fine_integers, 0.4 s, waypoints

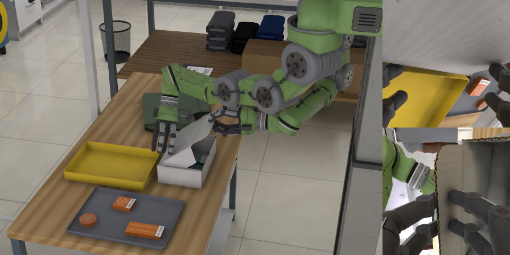R 389 -81 185, 100 1 -9, -9 0 -100, 1, tips 18 -8 147, 18 9 147, -18 9 147, -18 -8 147. L 551 0 94, 3 54 -84, -44 76 47, 91, tips 19 53 147, 18 -54 147, -18 -53 147, -18 54 147. Base. Camera 40 1576 1141, 22 -84 -50, -97 -25 -1
38942,-8133,18476,-12765,12689,-11582,112,1836,-778,14709,1842,934,14732,-1842,908,14658,-1842,-801,14691,55054,-11,9436,-6453,28047,8074,9137,1892,5348,14703,1842,-5389,14703,-1842,-5317,14692,-1842,5408,14707,0,0,0

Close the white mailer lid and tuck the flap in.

37992,-8113,16293,-10583,10560,-12880,0,1836,922,13909,1842,-1366,13532,-1842,-1092,13658,-1842,1099,13591,54880,-86,9291,-6496,28030,8011,9011,1878,5156,14659,1842,-5314,14686,-1842,-5299,14682,-1842,5445,14704,-58,1,-1
